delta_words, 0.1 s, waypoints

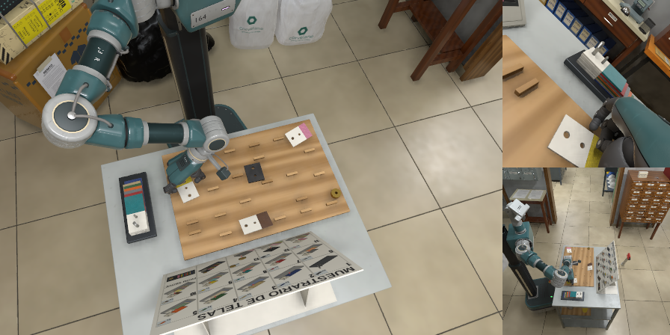R -163 935 378, -2 100 -2, -88 -2 -47, 35, tips 15 13 111, 15 82 112, 6 44 74, -10 41 66, -22 39 59. Base. Camera 946, 3 90 43, 100 -3 0

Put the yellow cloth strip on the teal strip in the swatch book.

R left 1 down 1 tipnear 1 close 3t500503497i500497496m500500500r500500498l500500500 B500500500
